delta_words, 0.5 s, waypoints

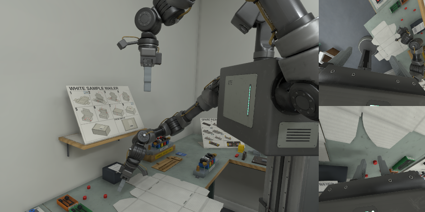R -186 546 917, -40 91 -4, -3 -6 -100, 34. L -41 14 629, 0 100 0, -8 0 100, 110. Camera 605, 0 12 99, 100 -3 0

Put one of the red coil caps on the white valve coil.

R left 66 down 22 near 2 tipaway 4 ccw 2 tipleft 6 L right 0 tipaway 0
